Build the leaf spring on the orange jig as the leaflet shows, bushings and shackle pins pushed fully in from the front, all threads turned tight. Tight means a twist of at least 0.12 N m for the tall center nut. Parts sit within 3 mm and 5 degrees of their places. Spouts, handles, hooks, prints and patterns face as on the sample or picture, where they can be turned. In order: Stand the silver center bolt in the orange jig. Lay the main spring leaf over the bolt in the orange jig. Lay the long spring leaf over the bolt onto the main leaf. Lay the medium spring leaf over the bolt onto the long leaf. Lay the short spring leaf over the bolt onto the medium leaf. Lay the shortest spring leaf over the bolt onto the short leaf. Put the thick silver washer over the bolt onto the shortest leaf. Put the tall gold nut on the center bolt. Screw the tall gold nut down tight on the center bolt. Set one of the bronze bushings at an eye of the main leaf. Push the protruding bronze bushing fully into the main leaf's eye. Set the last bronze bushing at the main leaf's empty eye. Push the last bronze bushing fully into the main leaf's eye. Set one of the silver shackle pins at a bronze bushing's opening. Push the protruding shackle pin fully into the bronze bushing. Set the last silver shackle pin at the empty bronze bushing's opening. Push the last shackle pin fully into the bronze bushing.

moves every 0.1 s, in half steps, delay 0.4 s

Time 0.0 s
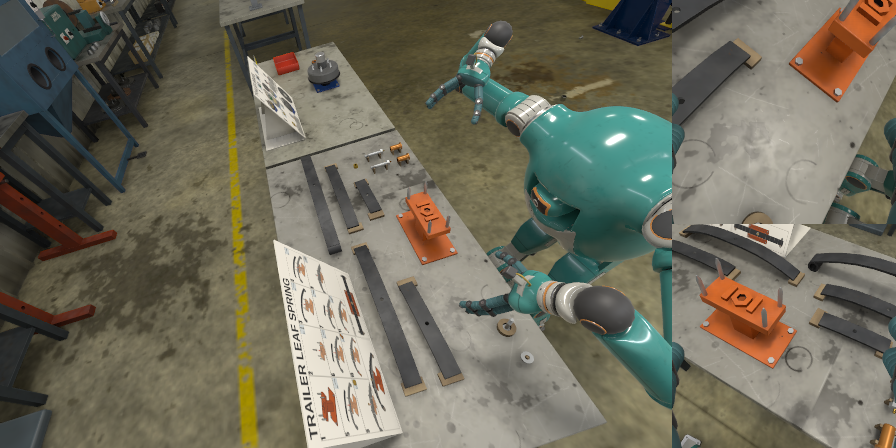C551 R566634459440557444428492569126t500425646i512574647m488574647e601657541 L559666336457567560565476573126t500575645i512426647m488426647e635676275

hold
R500494500e491498496 L500492500e504490498
R503480501e478488491 L500476500e509468495
R503462501499500503500e471474488 L500458500499500503500e513446495
R503448501e471460488 L503446501e514434497
R504440503e477448490 L503440501e513430498
R503446501e485452492 L500446500e512436501
R500454500e490456494 L500452500500500500500e513440503
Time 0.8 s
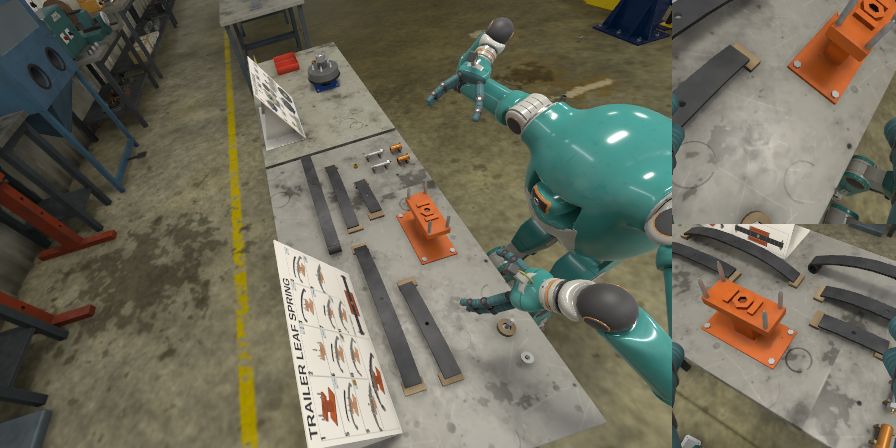C551 R566631459440557444428492569126t500425646i512574647m488574647e598656541 L559662336456567560565477573126t500575645i512426647m488426647e635673275

R500460500e495462494 L500460500e515446503
R498468501e495470494 L500470500e516452505
R495482498e496484493 L497488499501500497500e518462509
R492498497501502497500e494496492 L497504499e513480507
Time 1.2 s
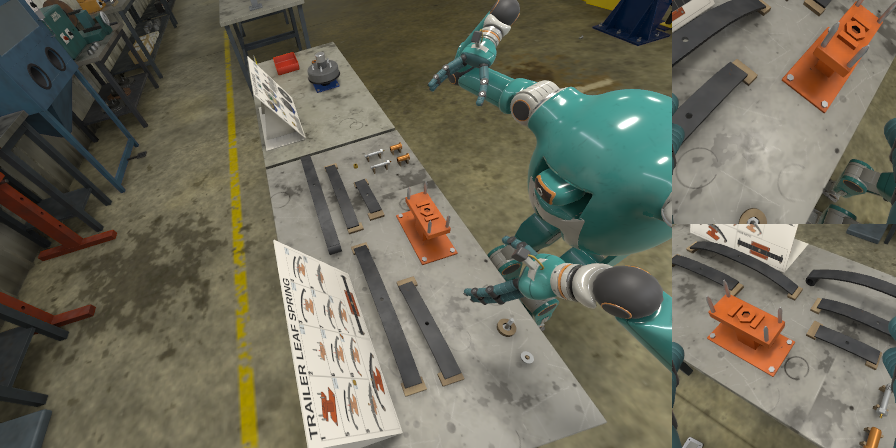C551 R567619460439556443428491569126t500425646i512574647m488574647e593646538 L559650336456567560565478573126t500575645i512426647m488426647e638658275

Re493502495
hold
R503496501
hold
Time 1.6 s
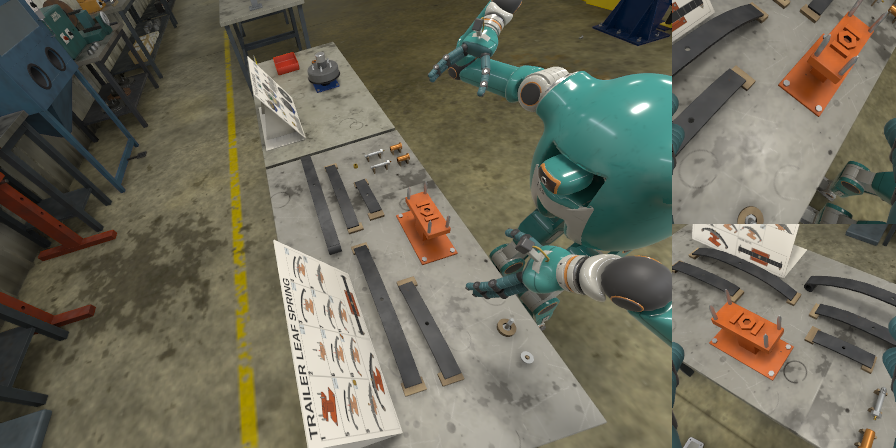C551 R566613459439556443428491569126t500425646i512574647m488574647e592640537 L559644336456567560565477572126t500575645i512426647m488426647e641647276

L500498500 B501499500
B504495502
B509488505
B515481507
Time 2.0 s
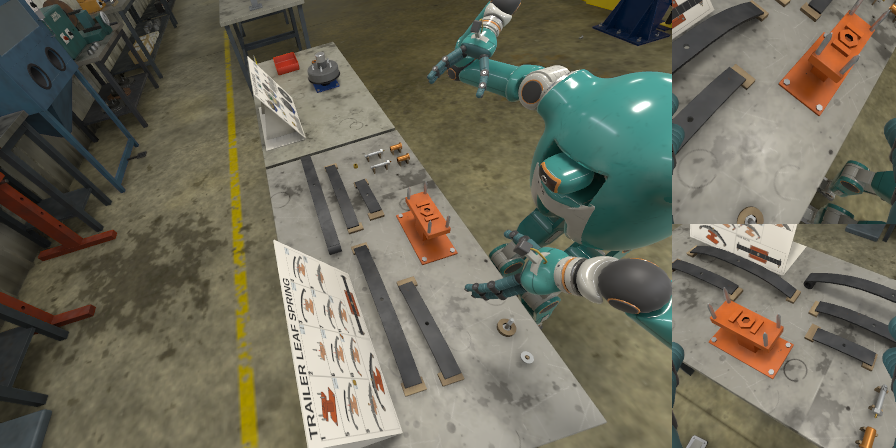C551 R566614459440557444428492569126t500425646i512574647m488574647e591640536 L559645336456567560565477573126t500575645i512426647m488426647e642647276

B521475509
B525470511
B527468512
B527467513
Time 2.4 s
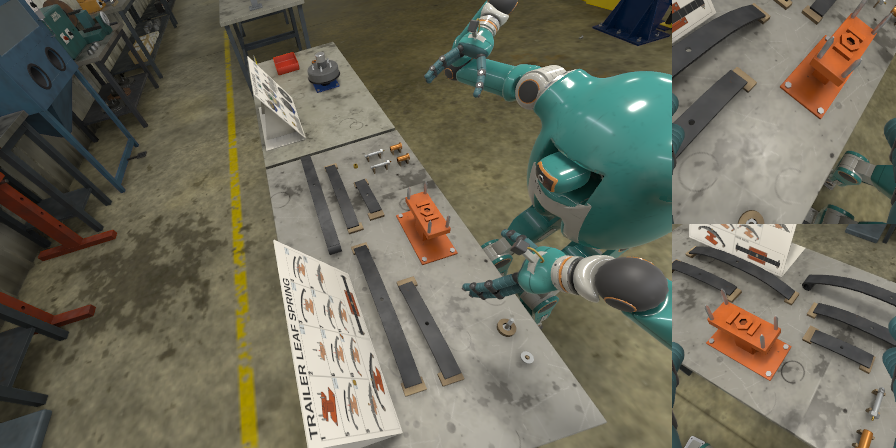C551 R563614460440557444428492568126t500425646i512574647m488574647e588640537 L556645337456567560564477573126t500575645i512426647m488426647e640647277

B527468512
B525470511
B521474509
B516480508
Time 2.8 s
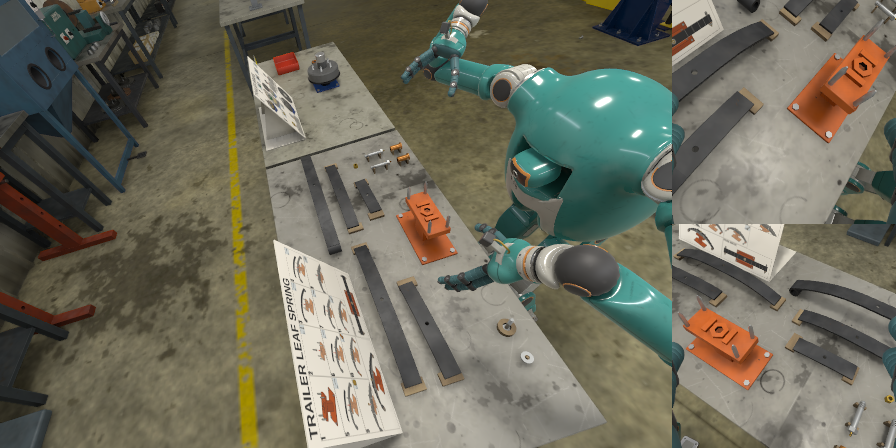C551 R546614466442557441425492566126t500425646i512574647m488574647e571640543 L544645343454567558562477575126t500575645i512426647m488426647e631647285

B510488505
B504495502
hold
hold
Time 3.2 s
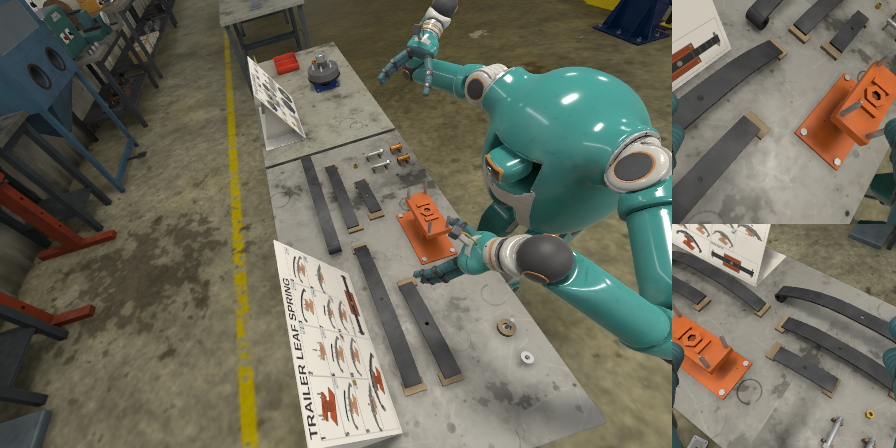C551 R530614471444557440423492564126t500425646i512574647m488574647e552640549 L532645348452567557559477577126t500575645i512426647m488426647e621647293

hold
hold
L504506498498498496500t500497500i500504500m500504500
L512512494496494493500t500488500i500512500m500512500
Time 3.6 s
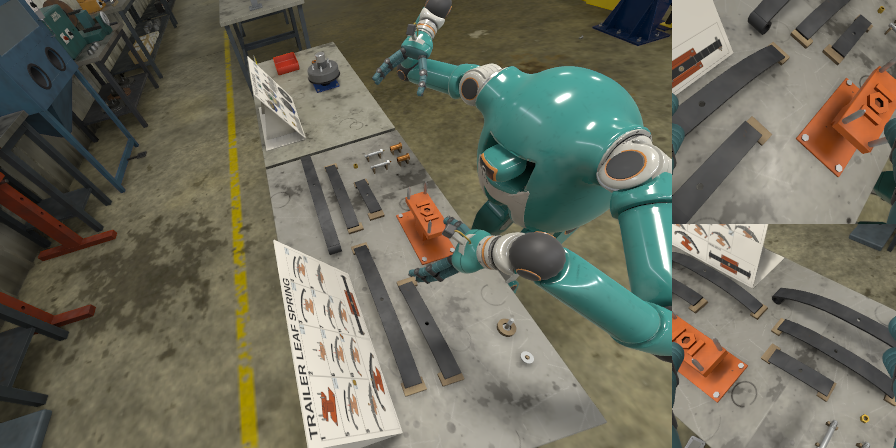C551 R528614472444557439423492563126t500425646i512574647m488574647e547640550 L531645348452567557559477577126t500575645i512426647m488426647e619647295

L520516492494486488500t500488500i500512500m500512500
L526518489491482482500t500490500i500511500m500511500
L533522485488478477500t500493500i500511500m500511500
L541526483487476475500t500494500i500511500m500511500
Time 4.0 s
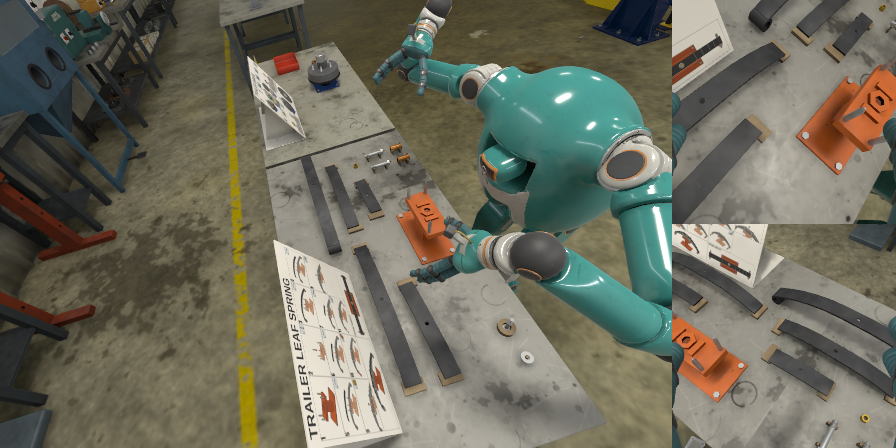C551 R528614472444557439423492563126t500425646i512574647m488574647e548640550 L532646348452568556558476578126t500573646i512429647m488429647e619647295

L551530481487474475500t500494500i500511500m500511500
L558532477486474473500t500494500i500511500m500511500
L564536472486476473500t500493500i500511500m500511500
L569542469486476473500t500492500i500511500m500511500
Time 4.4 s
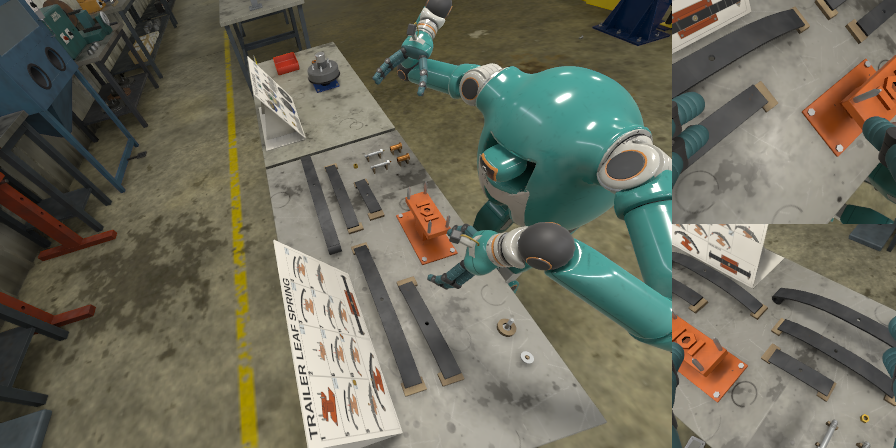C551 R528614472444557439423492563126t500425646i512574647m488574647e548640550 L538651345455578544542475587099t500560646i512444647m488444647e623643293

L574546469487476475500t500491500i500505500m500505500
L576548468487474475500t500491500i500504500m500504500
L573550467486474473500t500491500
L567552468486476473500t500500499i500503499m500503499
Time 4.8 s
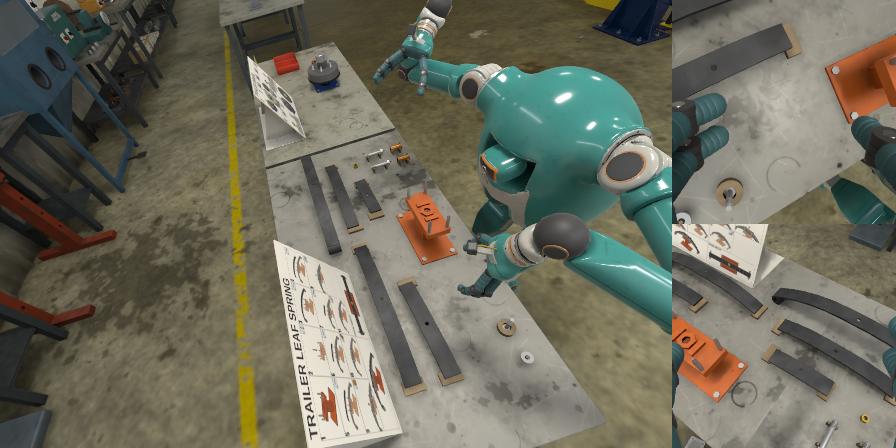C551 R528614472444557439423492563126t500425646i512574647m488574647e548640550 L551659339465589528520478595078t500552646i512457647m488457647e632636291

L559552470488476472500t500489498i500512498m500512498
L552550474488474472500t500498500i500502500m500502500
L539546480487476475500t500487498i500507499m500507499
L527540486487480480500t500501501i500494501m500494501
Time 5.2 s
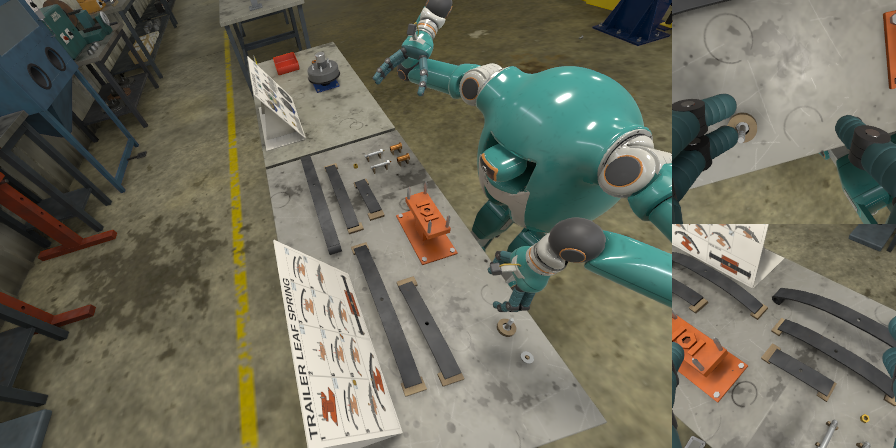C551 R528614472444557439423492563126t500425646i512574647m488574647e548640550 L567670332478597513498486599062t500541646i512462647m488462647e644629291

L514532493493488486500t500502500
L505524497496494493500
L502514499
hold
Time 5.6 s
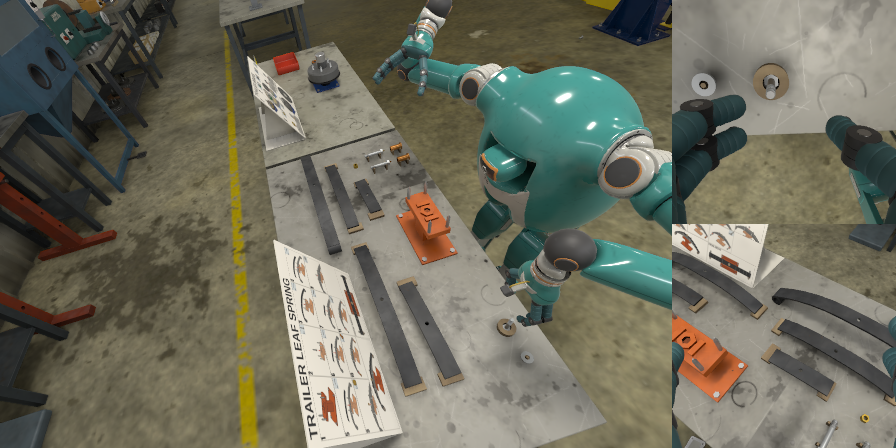C551 R528614472444557439423492563126t500425646i512574647m488574647e548640550 L577680326495600502478497598048t500534645i512469646m488469646e647627291

hold
hold
L500510500t500492500i500509500m500509500
L500522500t500488500i500512500m500512500
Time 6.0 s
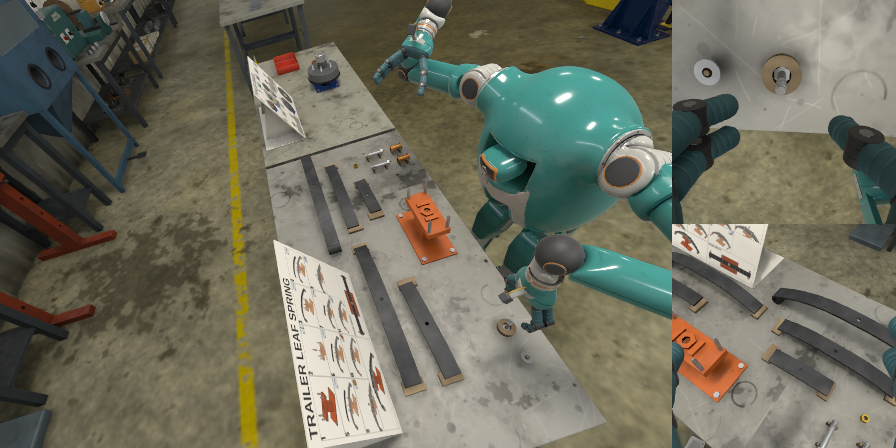C551 R528614472444557439423492563126t500425646i512574647m488574647e548640550 L579685326500600500474500597058t500538645i512463647m488463647e645630291

L500538500t500488500i500512500m500512500
L500548500t500499500i500501500m500501500
L500546500t500496499i500504499m500504499
L502538499t500497500i500504500m500504500
L500530500i500505500m500505500
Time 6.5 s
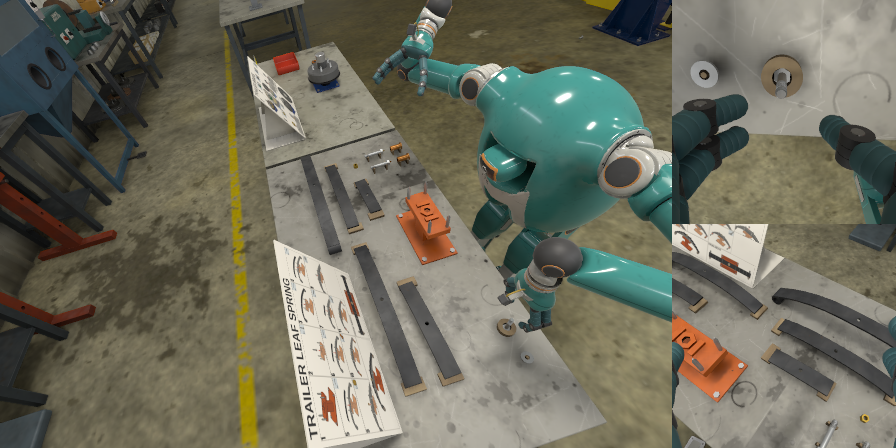C551 R528614472444557439423492563126t500425646i512574647m488574647e548640550 L579688326500600500474500597041t500530645i512471647m488471647e645631291

L500522500t500497501i500504500m500504500
L500512500t500496499i500504499m500504499
Lt500498500i500501500m500501500
hold
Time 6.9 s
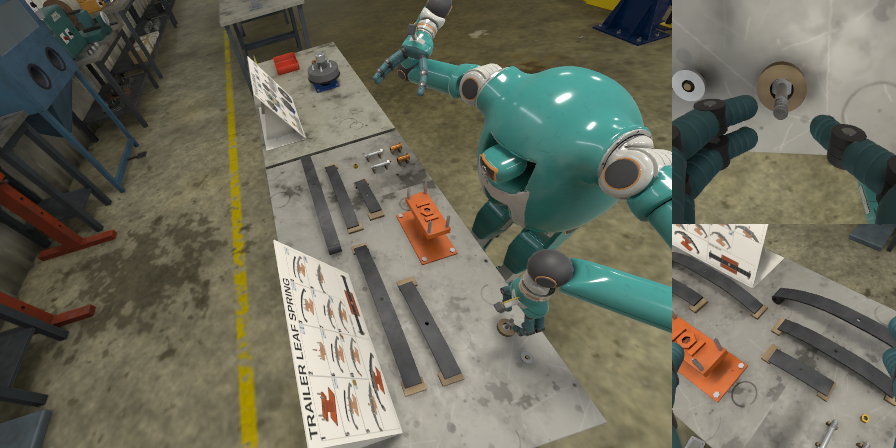C551 R528614472444557439423492563126t500425646i512574647m488574647e548640550 L579697326500600500474500597032t500525645i512476647m488476647e646636291

Lt500497500i500503500m500503500
L500500500t500496500i500505500m500505500
Lt500496500
Lt500496500i500504500m500504500
Lt500496500i500505500m500505500
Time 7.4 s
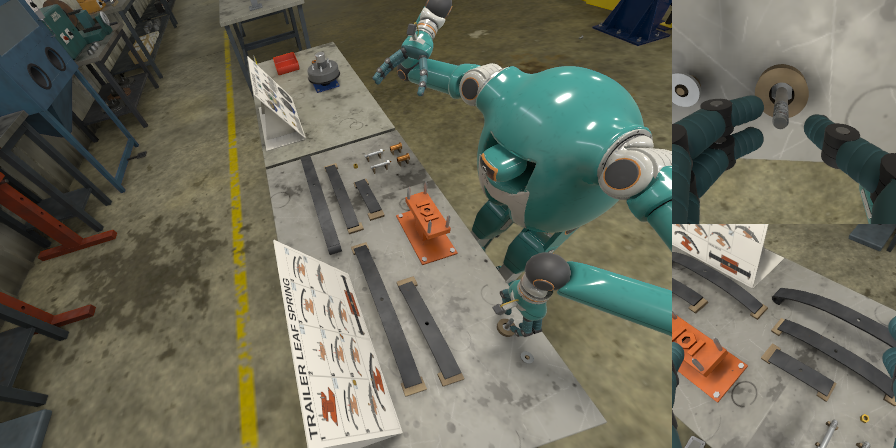C551 R528614472444557439423492563126t500425646i512574647m488574647e548640550 L579699326500600500474500597026t500522645i512479647m488479647e646638291

Lt500496500
Lt500496500i500505500m500505500
Lt500496500i500505500m500505500
Lt500496500i500505500m500505500
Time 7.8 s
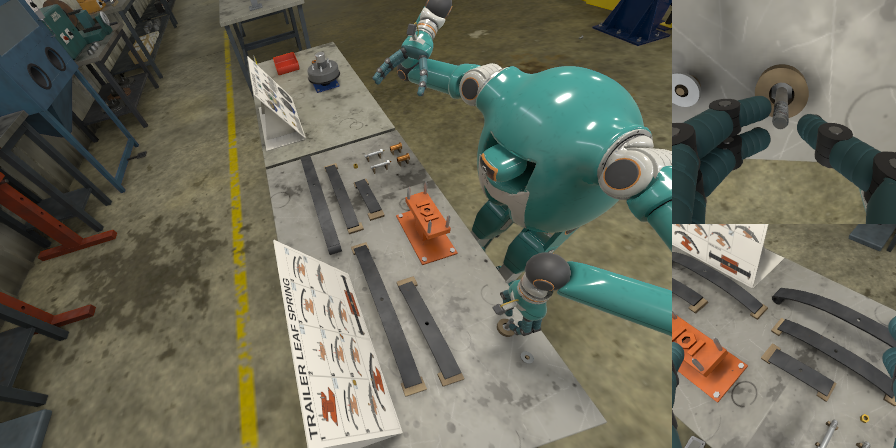C551 R528614472444557439423492563126t500425646i512574647m488574647e548640550 L579699326500600500474500597015t500517645i512484646m488484646e646638292

Lt500496500i500505500m500505500
Lt500501500i500500499m500505500
Lt500498499i500503498m500501499
Lt500493497i500507497m500504498
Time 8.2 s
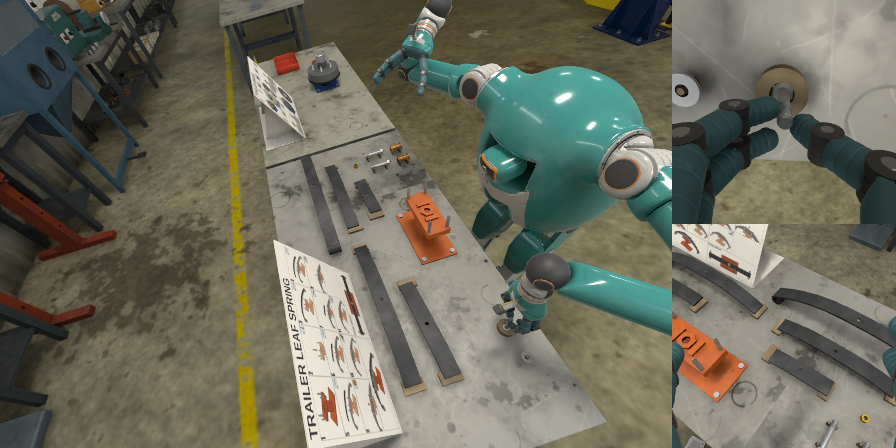C551 R528614472444557439423492563126t500425646i512574647m488574647e548640550 L579699326500600500474500597005t500512645i512490647m488490647e646638292

Lt500488494i500510496m500506496
Lt500488495i500510496m500506497
Li500511496m500505498
Lt500491496
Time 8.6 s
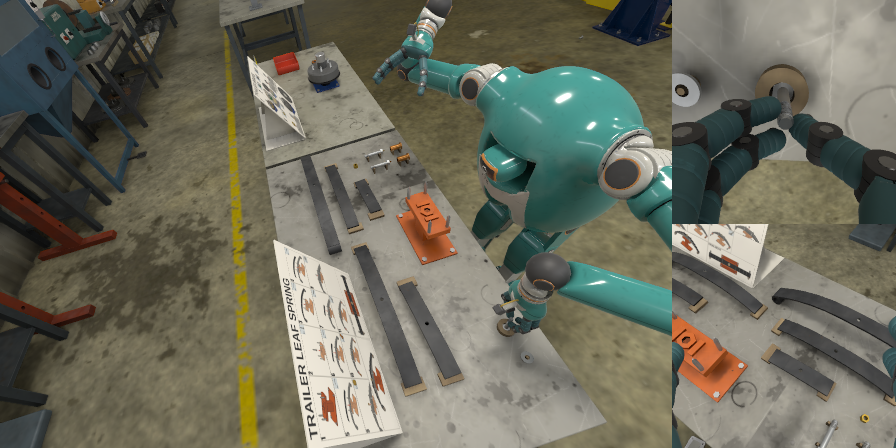C551 R528614472444557439423492563126t500425646i512574647m488574647e548640550 L579699326500600500474500597002t500511645i512490646m488494646e646638292

L500494500i500512495
L500486500i500513495
L500478500
L501474502
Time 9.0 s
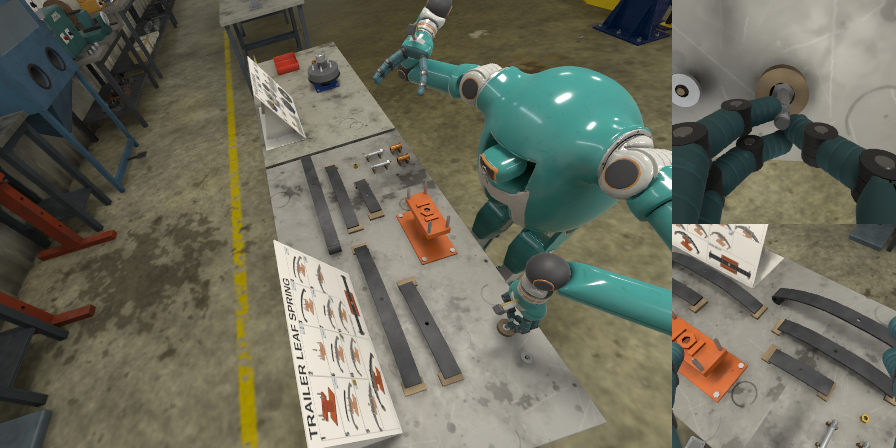C551 R528614472444557439423492563126t500425646i512574647m488574647e548640550 L579699326500600500474500597000t500508644i512490647m488499644e646638292

L500476500
L500482500
L500490500
hold
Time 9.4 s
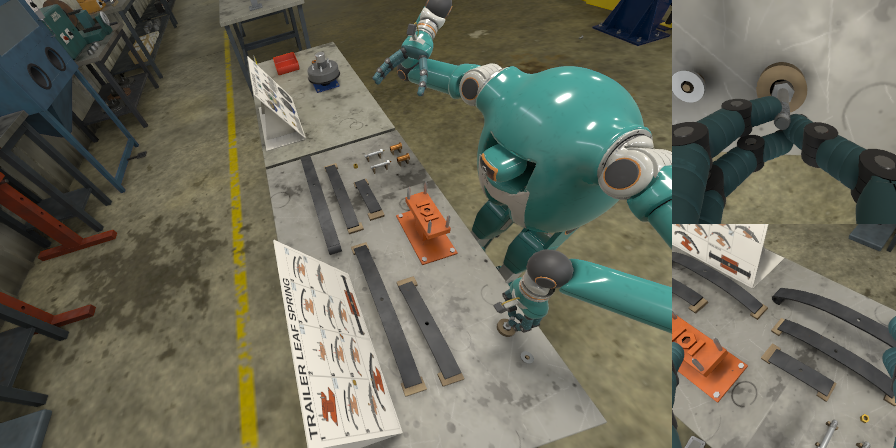C551 R528614472444557439423492563126t500425646i512574647m488574647e548640550 L579696326500600500474500597000t500508644i512490647m488499644e646636291

hold
hold
R490506498t500508500i500492500m500492500 L496494509
R479516498502498499500t500512500i500488500m500488500 L489488522
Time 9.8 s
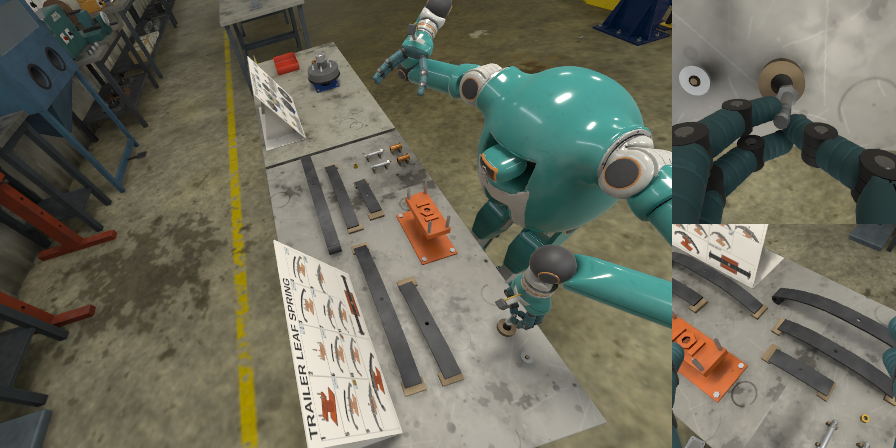C551 R528614472444557439423492563126t500425646i512574647m488574647e548640550 L579693326500600500474500597000t500508644i512490647m488499644e646634291

R460530496506494499500t500511500i500489500m500489500 L481476541500498500500
R443540493512490496500t500509499i500490499m500490499 L472464559498496501500
R428550492518484495500t500507500i500489500m500489500 L464454575498494501500e401522508
R421556491522480495500t500506500i500489500m500489500 L460448584498492501500e384490515
R419560492524478494500t500506500i500488500m500488500 L456442585498492501500e379460519
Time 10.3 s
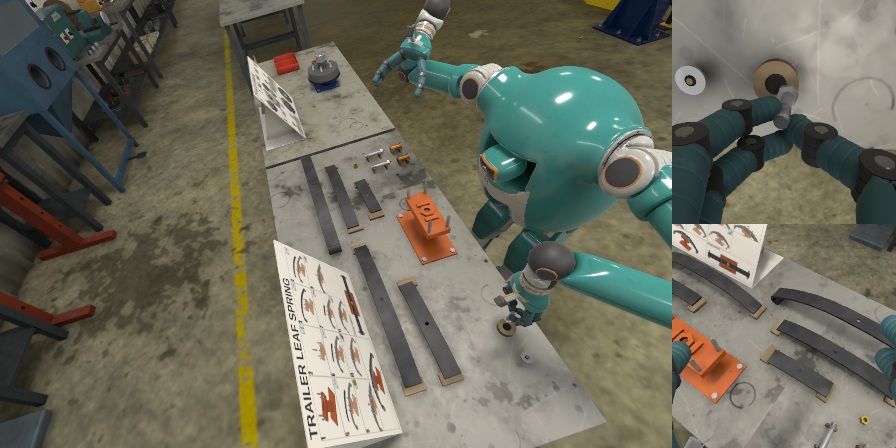C551 R526615471445557439422492563117t500432646i512566647m488566647e548642550 L578691328500600500474500597000t500508644i512490647m488499644e643636291

R419558492526476493500t500507500i500489500m500489500 L454440585496492502500e381444527
R419558492526476493500t500507500i500489500m500489500 L454438585498492501500i500514494e386432536
R418556493526476493500t500508500i500495500m500495500 L453436583498492501500e395420545
R417558491524476494500t500509500i500495500m500495500 L453440583498490501500e402424555
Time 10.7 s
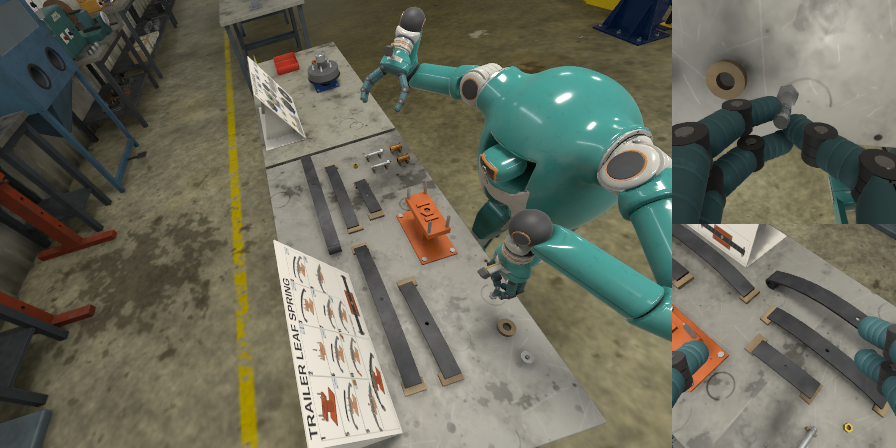C551 R512625469454566441416488552093t500442646i512553647m488553647e547645549 L571682343499600498470501595000t500508644i512490647m488499644e624639292

R415554492524478494500t500509500i500496500m500496500e461458473 L451442584497490504500e411424564
R415554492524478494500t500504500i500499500m500499500e447474458 L451450588497490504500e416436572
R414554490524476494500t500507499i500491499m500491499e436496441 L453456592496490502500e422434580
R412554491524476494500t500503500i500499500m500499500 L455466597496490502500e428448587
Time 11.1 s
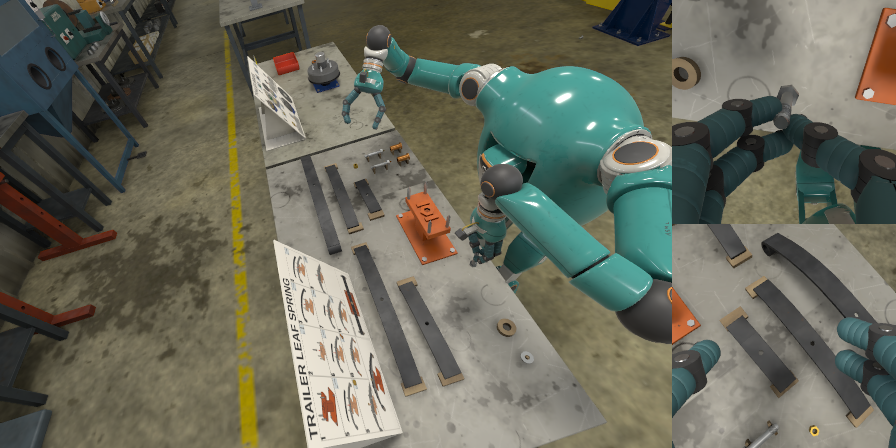C551 R496638467468579448407485533073t500451646i512541647m488541647e544639548 L561669360499600496464504593000t500508644i512490647m488499644e599625300

R413554488524478494500t500508499i500494499m500494499 L457478601497490504500e431466594
R414554486526478493500t500501500i500502500m500502500 L464498604497488504500
R416554485526476493500i500502500m500502500 L471514600497488504500
R421550487527476495500 L479526583496490502500
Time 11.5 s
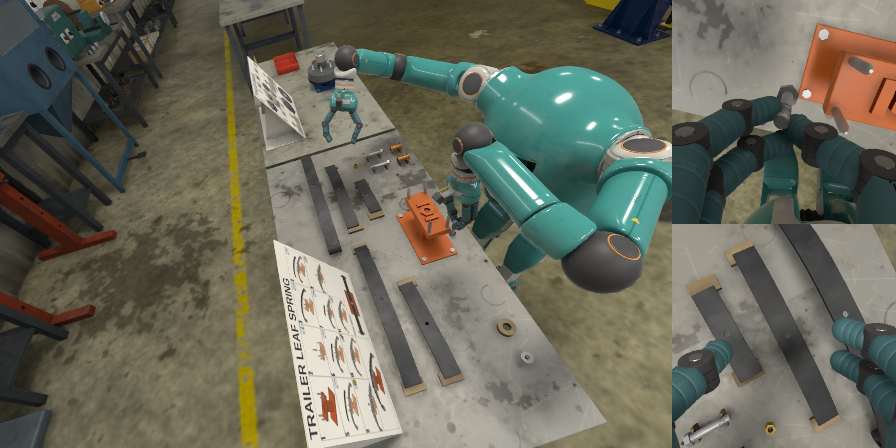C551 R478651465481589458402485513061t500459646i512537647m488537647e533634539 L551659379499600493457506590000t500508644i512491647m488499644e580610315

R428550487525476496500 L488534560498492501500
R442548487522478495500 L494534532499494503500
R459546490521482496500 L499528512
R477536494513490498500 L501516502
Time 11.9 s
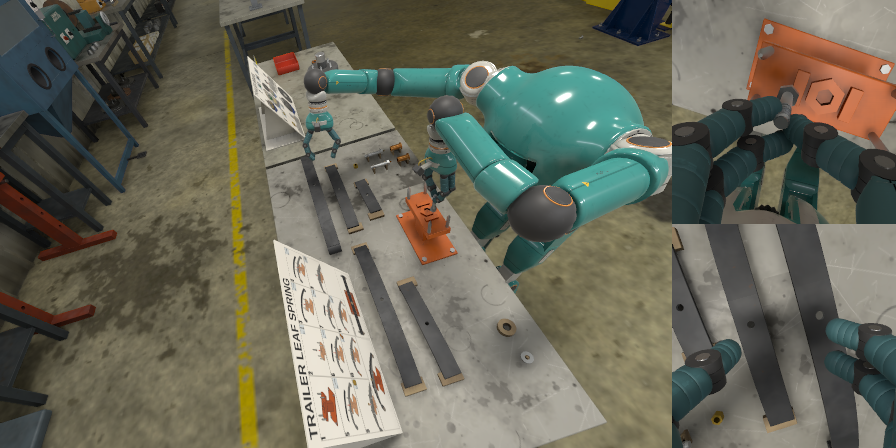C551 R459663463492596473401490493055t500463645i512535646m488535646e519636520 L543657401498599489449508586000t500508644i512491647m488499644e566605336

R490528498504496500500
hold
R500506500501500502500
hold
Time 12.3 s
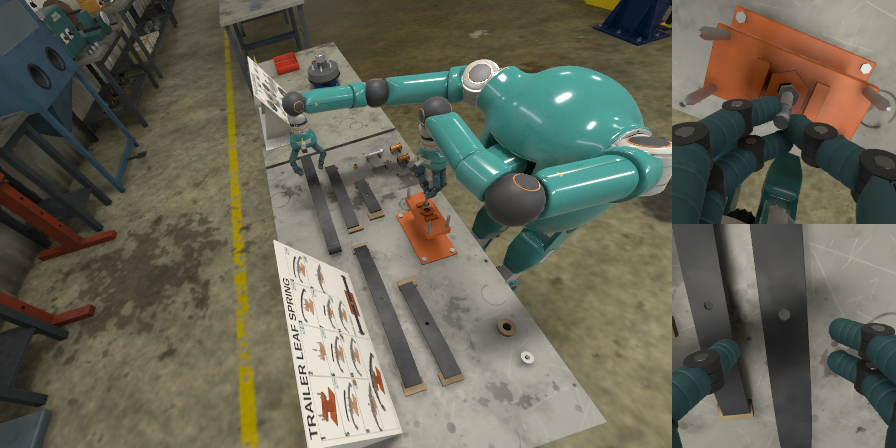C551 R447674460500599488403497476057t500462645i512536646m488536646e512634501 L541664409497599488446509583000t500508644i512491647m488499644e562608344

hold
hold
L500502500
L502506499t500492497i500515493
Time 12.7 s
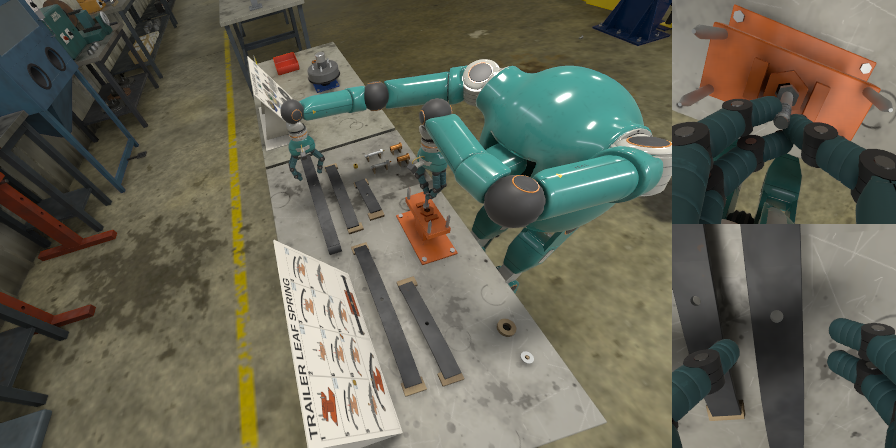C551 R446677460500600491404497474057t500462645i512536646m488536646e511635499 L541665409497599488446509584000t500508644i512491647m488499644e562609344

L504510498
L504510498
L502510499
L502510499
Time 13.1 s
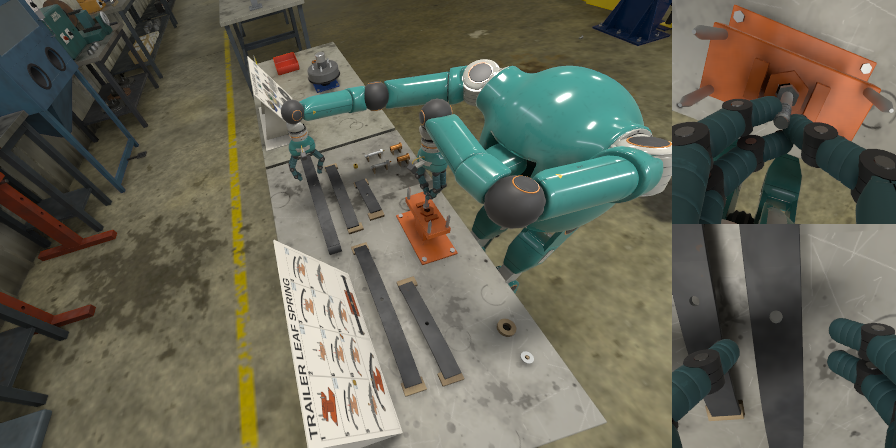C551 R446677460499600491404497474057t500462645i512536646m488536646e511635499 L541665409497599488446508584000t500508644i512491647m488499644e562609344

L502512499
L500512500
L500512500
L500510500
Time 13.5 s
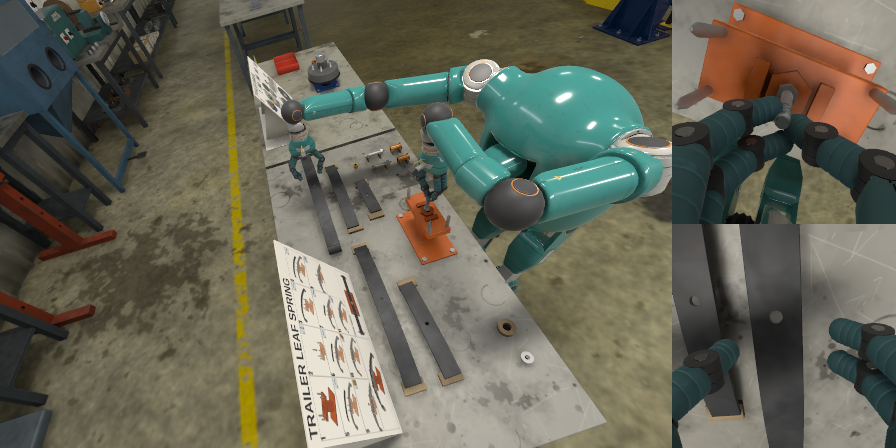C551 R446677460499600491404497474057t500462645i512536646m488536646e511635499 L542667409497599488446509584000t500509645i512491647m488499644e562610343

L500508500
L500506500
hold
L500500500
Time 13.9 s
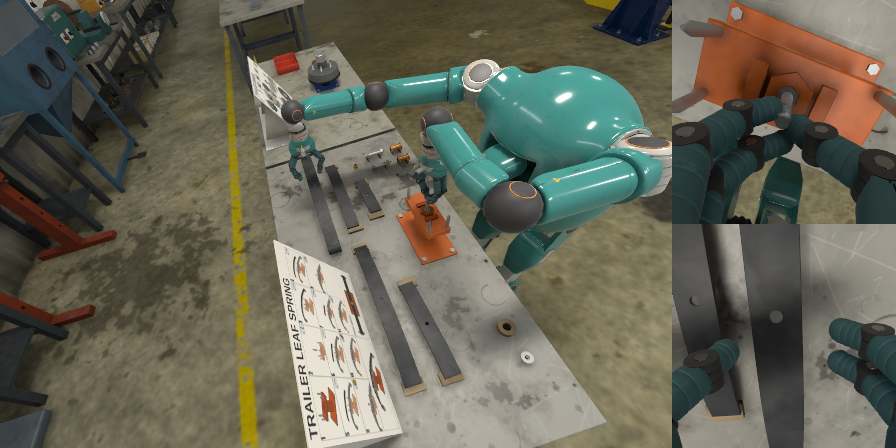C551 R446677460499600491404497474057t500462645i512536646m488536646e511635499 L542670409497599488446508584000t500509645i512491647m488499644e561611343

hold
L500500500
hold
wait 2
R501508497 Lt500494498i500510496m500502499
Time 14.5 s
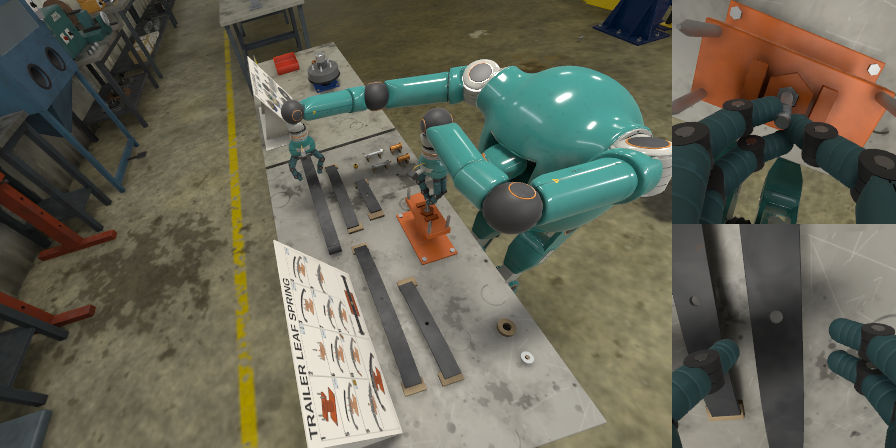C551 R446677460499600491404497474057t500462645i512536646m488536646e511635499 L542670409497599488446508584000t500508645i512491647m488499644e561612343

R504518495 Lt500498500i500503499m500501500
R507532492 L500500500t500501500i500499500m500499500
R508542489 L500498500
R504542491500498500500 L500488500t500502500i500499500m500498500
R503536496 L500478500t500503500i500498499m500497500
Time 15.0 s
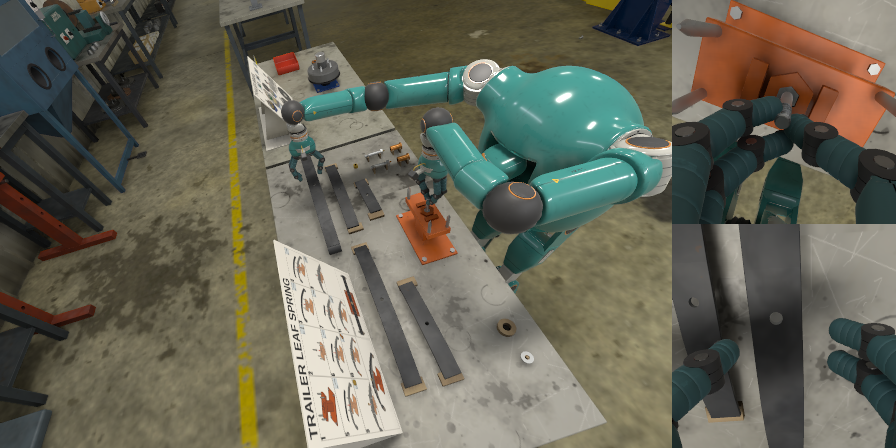C551 R446678460499600491404497474057t500462645i512536646m488536646e511635499 L542670409497599488446508584000t500509645i512491647m488499644e561612343

R502528499 L498474496500506500500t500509500i500492499m500488501
R502522499t500504500i500496500m500496500 L495476491500514500500t500517500i500484499m500479502
R500512500t500505500i500495500m500495500 L489480483501524502500t500523500i500478500m500472502
Rt500505500i500495500m500495500 L483486475503532501500t500519500i500481500m500476501
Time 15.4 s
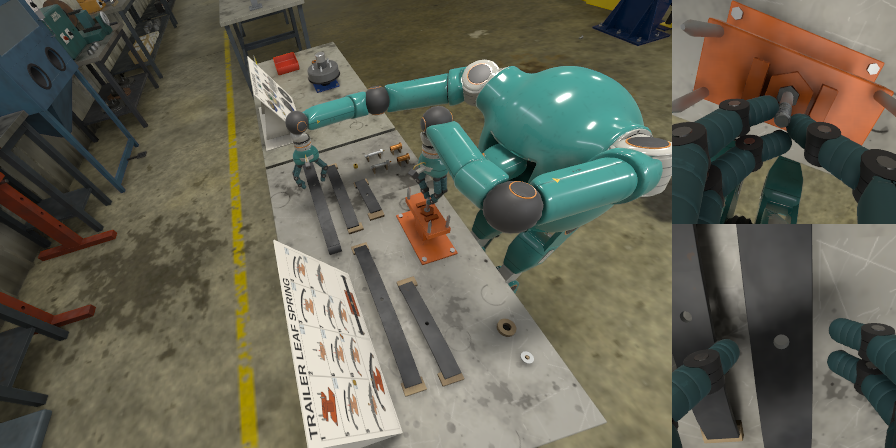C551 R447687458500600491404497473057t500462645i512536646m488536646e512639500 L542669409497599488446508584001t500511645i512488647m488498644e561611343

Rt500505500i500495500m500495500 L477494469503536501500m500484501
Rt500505500i500495500m500495500 L473500465503538501500
Rt500505500i500495500m500495500 L473504460501538502500t500502500
Rt500500499i500495500m500495500 L468506456501538502500
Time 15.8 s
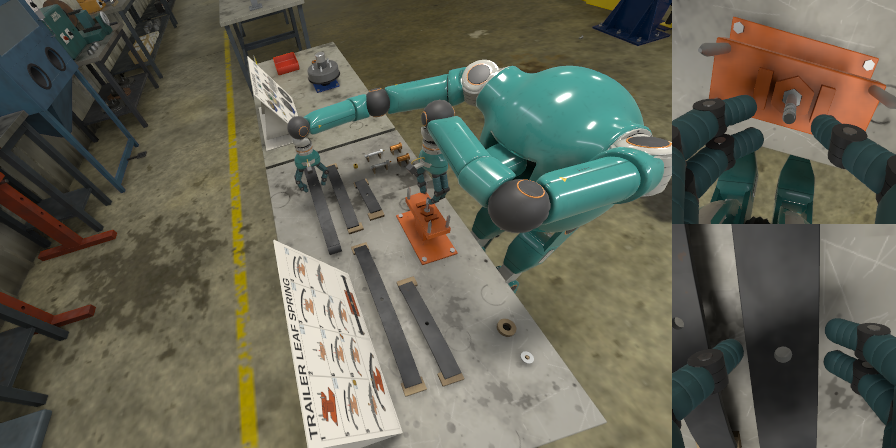C551 R447690458500600491404497473050t500466645i512533646m488533646e512641500 L540664406495599489457508590040t500530645i512471647m488475646e563609341

Rt500501500i500499500m500499500 L466510452503538501500
Rt500514496i500490497m500490497 L465512450503538501500
Rt500528490i500481494m500481494 L464516447501538502500
Rt500536484i500474490m500474490 L463518445501538502500
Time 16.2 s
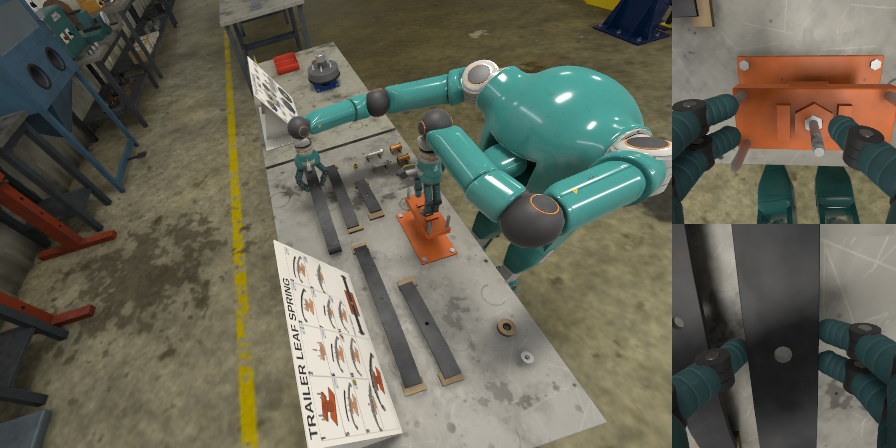C551 R447690458499600491404497473042t500469646i512529647m488528647e512641500 L534664398491599492484506598057t500538645i512463646m488464647e566611334

Ri500474491m500474491 L462520443503538501500
Ri500473491m500473491 L461522441503538501500
Rt500534485 L460524440502538504500
L460524440502538504500
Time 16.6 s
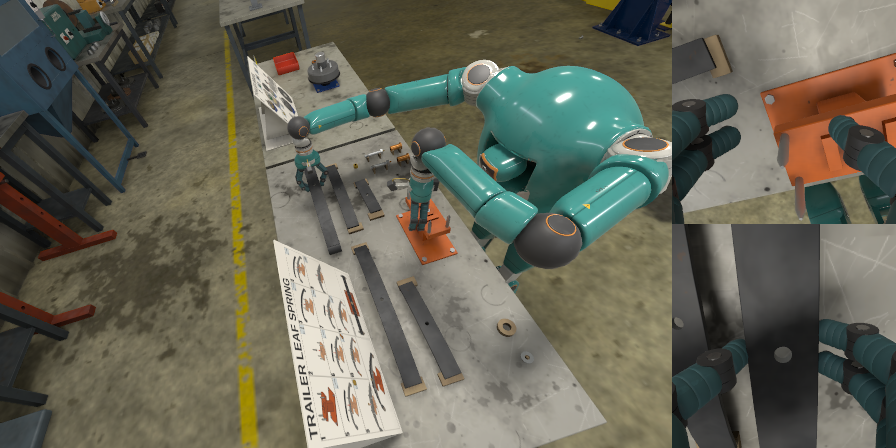C551 R448691458500600491404497473038t500471645i512527646m488527646e512642500 L527667387489599496512505599058t500538645i512463646m488464647e570615326

L464524442503538501500
L464524442503538501500
L465524444503540501500
L467524445502538504500
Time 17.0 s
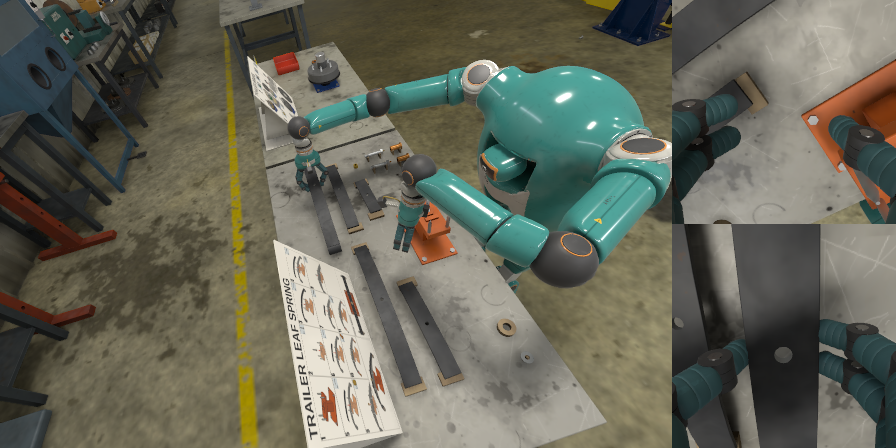C551 R448691458499600491404497473038t500472645i512527646m488527646e513642500 L518671375487599501539504592058t500538645i512463646m488464647e575619319

L468522447502538504500
L469522448501538502500
L472520454503538501500
L476520458503538501500
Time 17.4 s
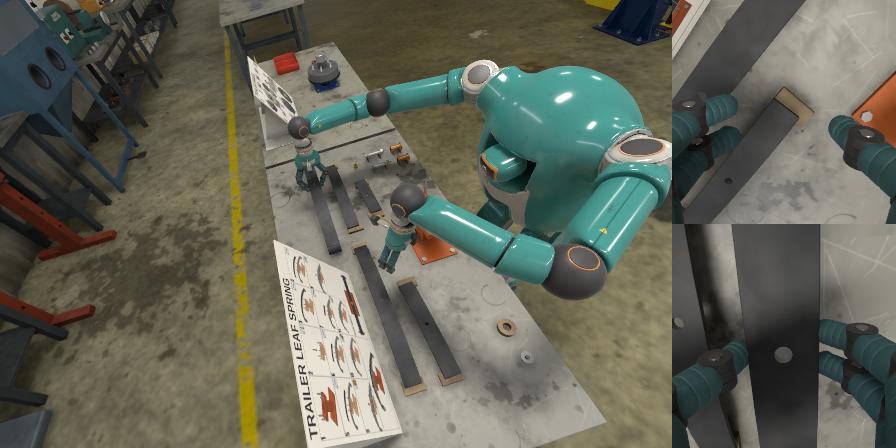C551 R448691458499600491404497473038t500472645i512527646m488527646e513642500 L510676362488599507563502577058t500538645i512463646m488464647e578623316

L480518461502540504500
L483518466502538504500
L485518472501534502500
L487520480501530502500
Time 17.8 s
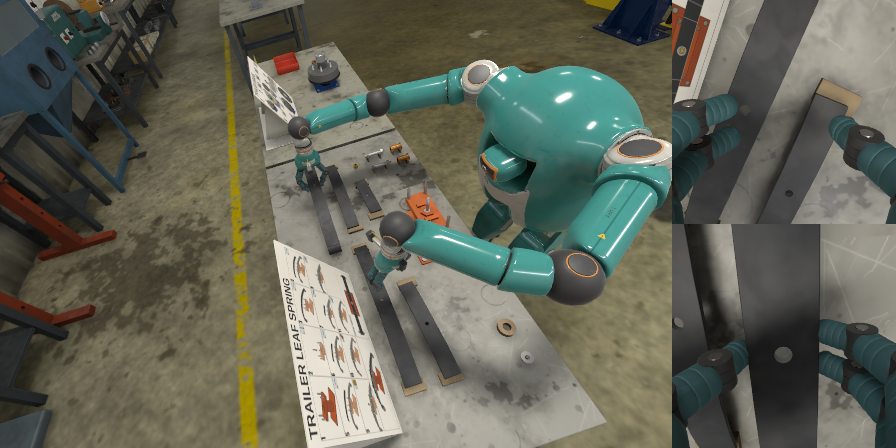C551 R448691458499600491404497473038t500472645i512527646m488527646e513642500 L504681352490599511582502557058t500538645i512463646m488464647e579627315

L492522488501520502500
L497522495500510500500
hold
L500504500
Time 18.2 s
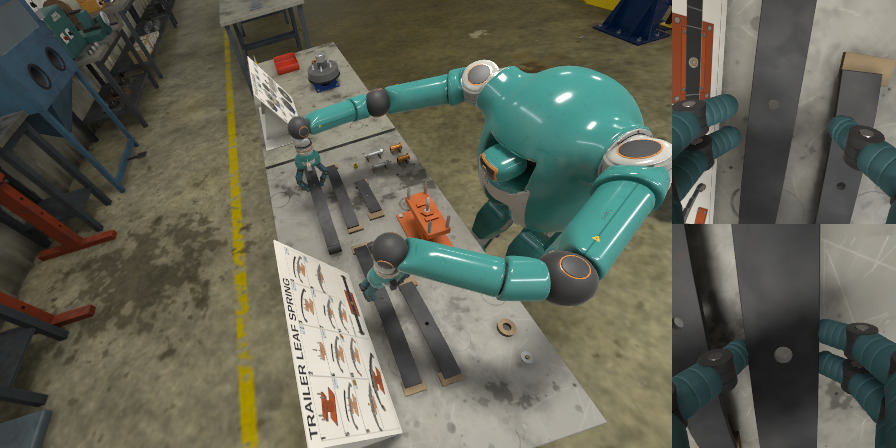C551 R448691458499600491404497473038t500472645i512527646m488527646e513642500 L501685345492599515594503533058t500538645i512463646m488464647e578629316

hold
hold
R500490500
R500482500
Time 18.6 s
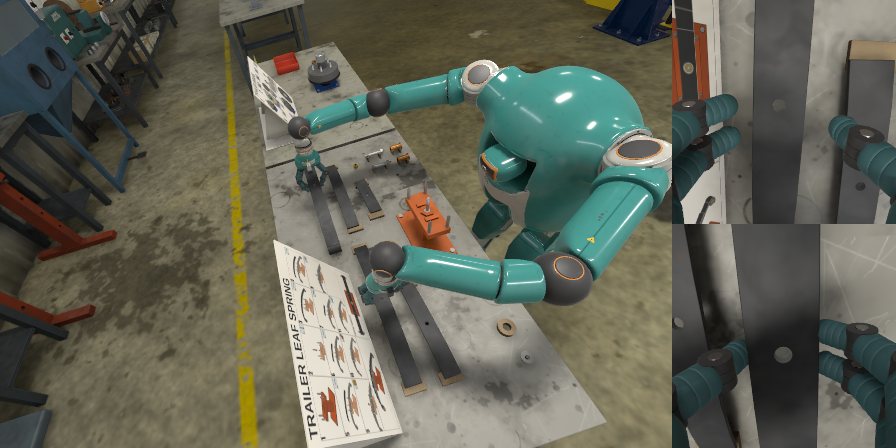C551 R448691458499600491404497473038t500472645i512527646m488527646e513642500 L500688344493598516596503527058t500538645i512463646m488464647e577632317

R502470499
R507456496
R523446488
R544434477
R567440468
R580446459e511488535
